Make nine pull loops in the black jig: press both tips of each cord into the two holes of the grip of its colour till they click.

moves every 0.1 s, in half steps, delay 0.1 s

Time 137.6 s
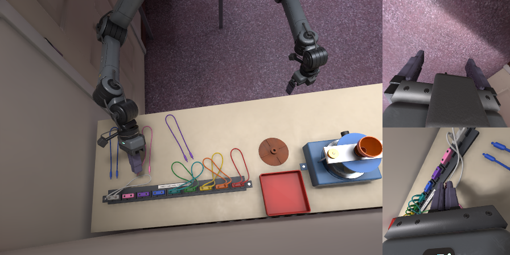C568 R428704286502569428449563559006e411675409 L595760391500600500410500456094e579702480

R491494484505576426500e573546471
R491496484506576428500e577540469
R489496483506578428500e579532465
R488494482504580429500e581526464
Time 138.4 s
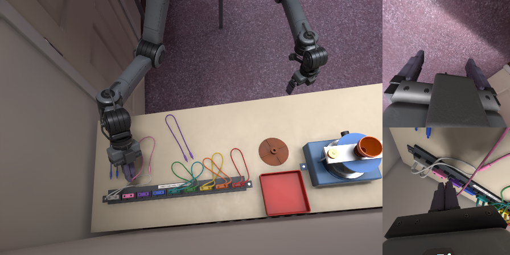C568 R424702278498575434588533534006e444687395 L595760391500600500410500456094e579702480

R491514466502566446500
R496518463499548462500
R497518465499532478500
R498514476500516488500
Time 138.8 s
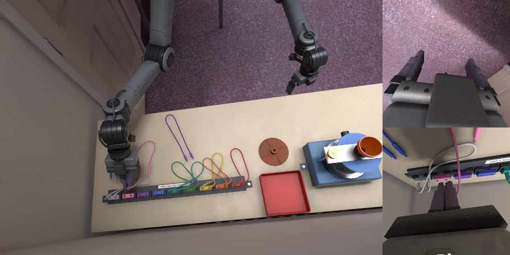C568 R423705272497576435600503499007e448684389 L595760391500600500410500456094e579702480

R499510487500506496500
hold
hold
hold
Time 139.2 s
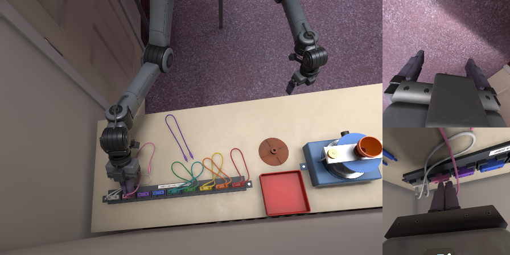C568 R423707269496576436600500494007e448683389 L595760391500600500410500456094e579702480

hold
R501502497
R501506497
R500508500
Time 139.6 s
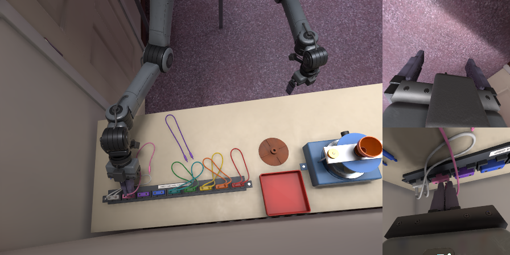C568 R423708269496576436600500494007e448683388 L595760391500600500410500456094e579702480

R501512502
R501516502
R502520504
R503524505
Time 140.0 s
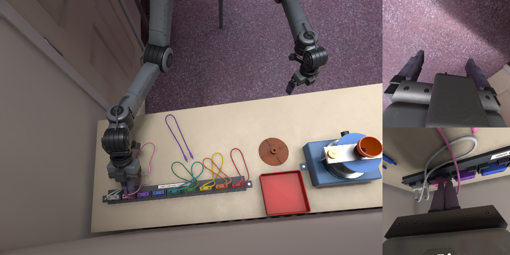C568 R423710269496576435600500494007e448684390 L595760391500600500410500456094e579702480

R501526506
R502522508
R504522507
hold
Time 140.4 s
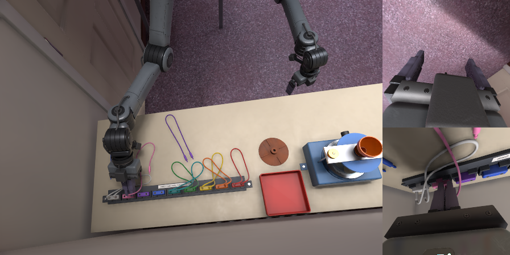C568 R423710269496575434600500494007e448685391 L594760390500600500410500456094e579702480

hold
R502514504
R499508503506500499510
R499506503504500500507
hold
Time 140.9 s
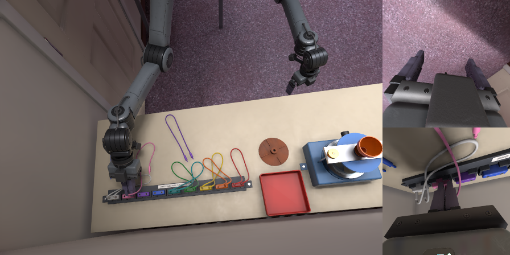C568 R423710269496576435600500494007e448684390 L595760391500600500410500456094e579702480

R501502502
hold
R500492504500498500500
R499488514500494504500
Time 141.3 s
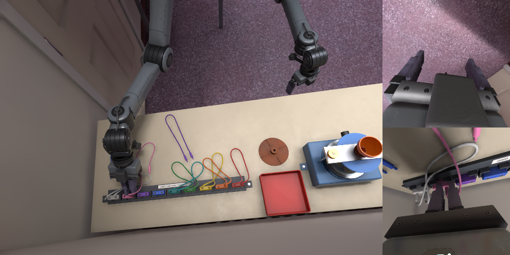C568 R423711269496576436600500494014e448684390 L595760391500600500410500456094e579702480

R500482530500480516500
R502478540499464530500
R501478543498444547500
R503484542499428560500
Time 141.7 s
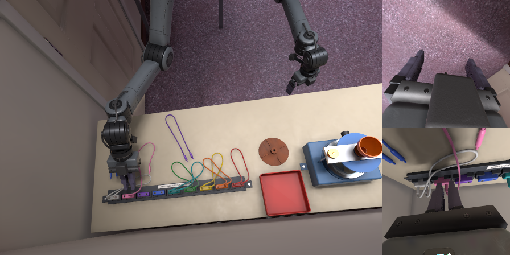C568 R423706277497575434595522521014e445688396 L595760391500600500410500456094e579702480

R502488537499420569500
R503494535498416572500
R506498531497416573500
R508500527497418573500
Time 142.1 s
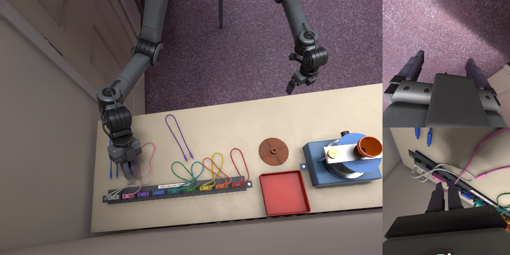C568 R423704284498573431552559562014e429686405 L595760391500600500410500456094e579702480

R513500527495420574500e420470542
R514498526495420574500e425466542
R519500526496420575500e425458539
R520500528494422576500
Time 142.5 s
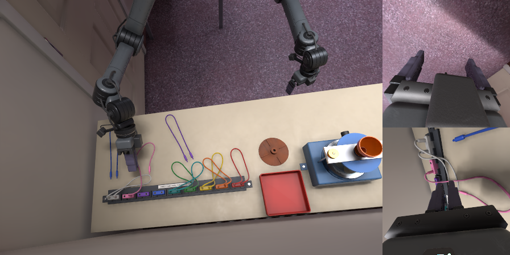C568 R427704291501570428461566564014e412679413 L595760391500600500410500456094e579702480

R521500530492424577500
R525504532491424576500
R526510534493426575500
R525512532492434568500e458450523
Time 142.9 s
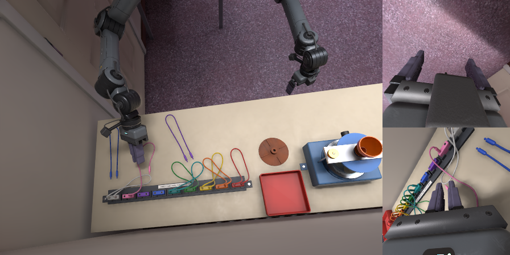C568 R432705298503566425406528521014e398665420 L595760391500600500410500456094e579702480

R521512525492450552500
R512510518494468535500
R505506509498484517500
hold
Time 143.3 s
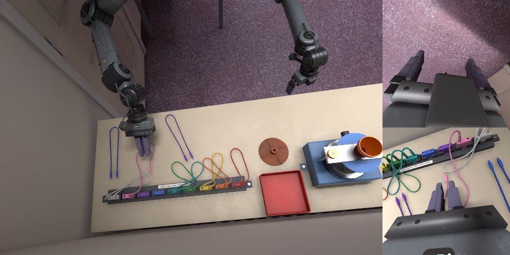C568 R435707302505565424400500494014e393659423 L595760391500600500410500456094e579702480

R499500498
hold
R499502498
R500506488
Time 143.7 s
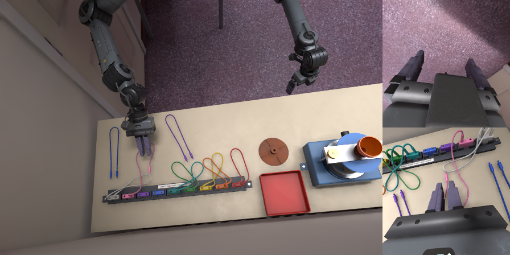C568 R435707302505565424400500494014e393659423 L595760391500600500410500456094e579702480

R502510474
R504518457
R503528448
R504530457
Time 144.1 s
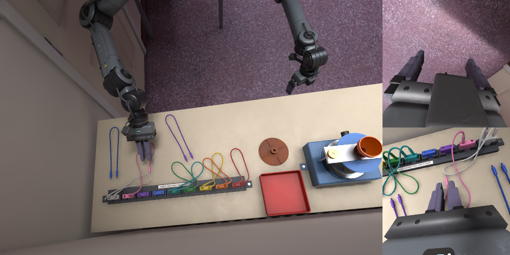C568 R435711295505565424400500494014e396660415 L595760391500600500410500456094e579702480

R502528474
R501522490
R502514499
R500506500
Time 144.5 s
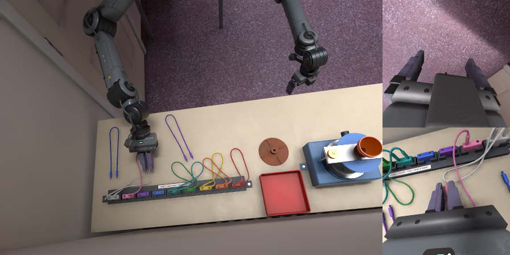C568 R436716290505565424400500494014e398662412 L595760391500600500410500456094e579702480

hold
R500504500500502500486
hold
hold
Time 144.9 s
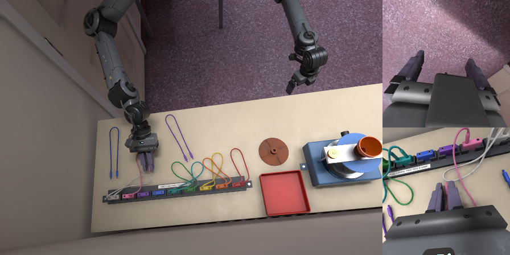C568 R436716290504564424400500495014e398662412 L595760391500600500410500456094e579702480

hold
R500504500
hold
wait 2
R500494500502504495500
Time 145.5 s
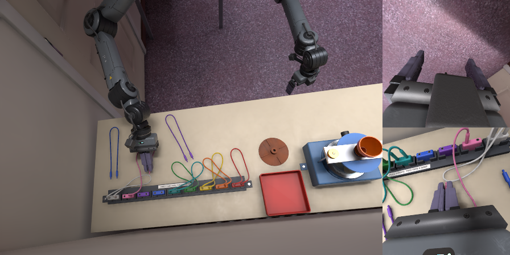C568 R436716290504564424400500495006e398662412 L595760391500600500410500456094e579702480

R499482498501512486500
R494464494503530469500e516526505
R490454490507546450500
R486456487507560434500
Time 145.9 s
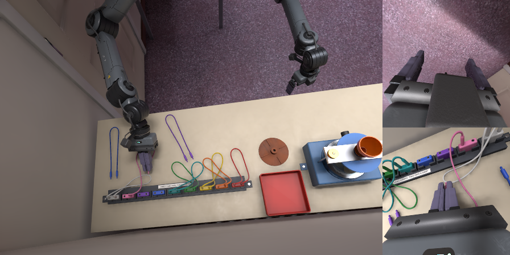C568 R435711289504565424402518511005e402667412 L595760391500600500410500456094e579702480

R482462485508572427500
R480474484508576423500
R477482483508576423500e574556473
R477488483506576424500
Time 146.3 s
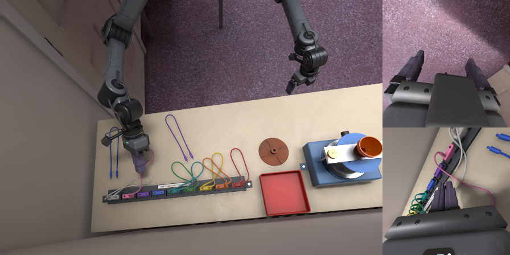C568 R430703286501569427453565561005e415679408 L595760391500600500410500456094e579702480

R477490483506578424500
R474490482505580426500
R471490481506580428500e581522460
R471490481503580427500e582514459
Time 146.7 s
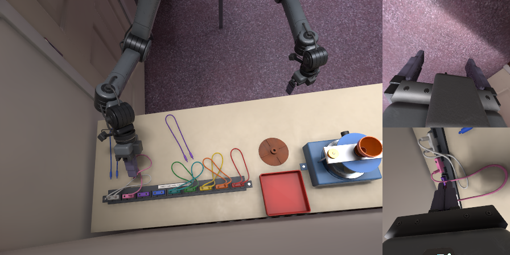C568 R425701282499572430524568569005e433686400 L595760391500600500410500456094e579702480

R474490482503582427500
R472492479503582430500
R472494474502580433500
R477498462502572442500
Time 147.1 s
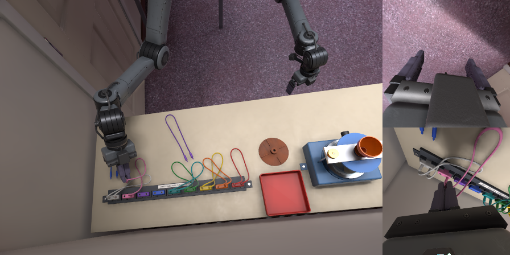C568 R419699277497575434592528528005e447685392 L595760391500600500410500456094e579702480

R485504451502562453500
R492512452500542468500
R495522462499526482500
R496528484500512491500
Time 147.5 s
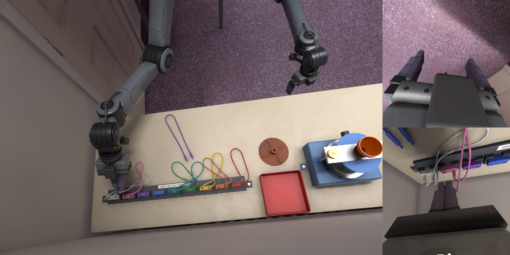C568 R417702267496577436600501495005e448680385 L595760391500600500410500456094e579702480

R497528504499504498500
R499522510
R499514507500500500500
R499504503
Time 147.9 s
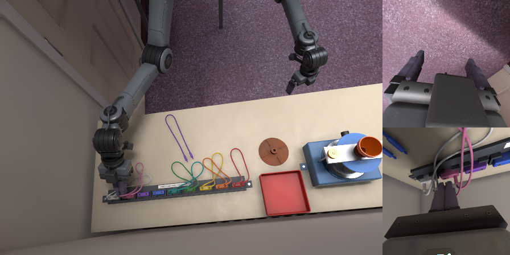C568 R417707268495577436600500492005e448682387 L595760391500600500410500456094e579702480

hold
hold
hold
R498502501
R498504501
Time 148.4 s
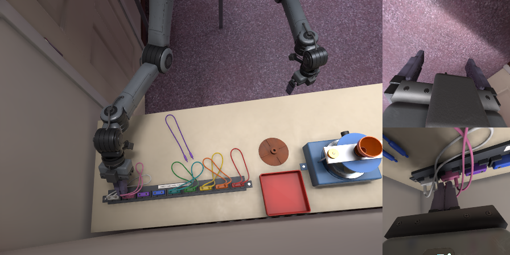C568 R417707268496577436600500493005e448682387 L595760391500600500410500456094e579702480

R500508500
R501512502
R501516502
R502520504
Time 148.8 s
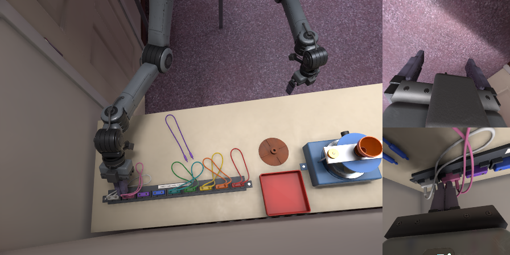C568 R417709269496576435600500493006e448682388 L595760391500600500410500456094e579702480

R500524504
R501528506
hold
hold
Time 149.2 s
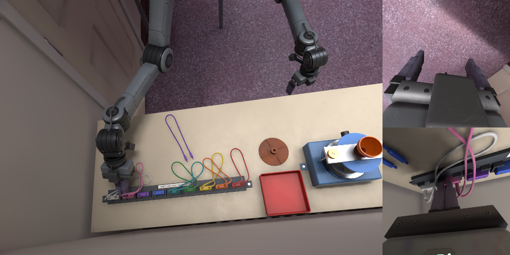C568 R417710268496575434600500493005e448683389 L595760390500600500410500456094e579702480

hold
R500514504
R499506503504502500510
R499506503504502500509
hold
